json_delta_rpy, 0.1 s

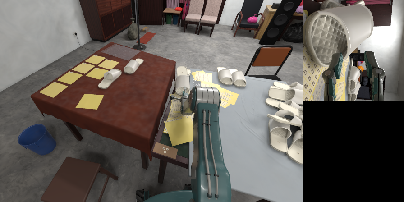R 759 -167 812, 98 -19 -8, 7 -2 100, 31. Base. Head -6 46. Camera 23 146 1484, 69 -7 -72, -10 -99 0

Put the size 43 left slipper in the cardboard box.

{"arm": {"position": {"x": 7.4, "y": -1.2, "z": -0.2}}}
